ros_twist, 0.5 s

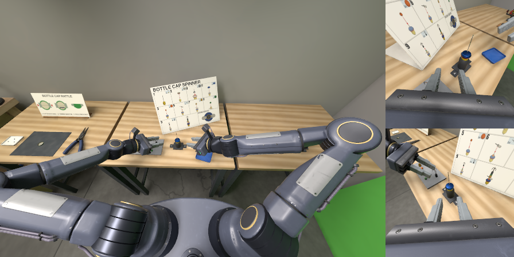R 419 19 134, 45 68 -57, 83 -55 0, 31. L 453 203 86, 56 -66 -50, -76 -65 1, 38. Base. Camera 49 3 685, 64 2 -77, 3 -100 0

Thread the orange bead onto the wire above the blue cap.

right_twist: {linear: {x: 0.000, y: 0.000, z: 0.000}, angular: {x: 0.00, y: 0.00, z: 0.00}}
right_gripper: {position: 0.031}
left_twist: {linear: {x: -0.012, y: 0.143, z: -0.012}, angular: {x: 0.03, y: 0.06, z: 0.71}}
left_gripper: {position: 0.038}
cmd_vel: {linear: {x: 0.000, y: 0.000}, angular: {z: 0.000}}
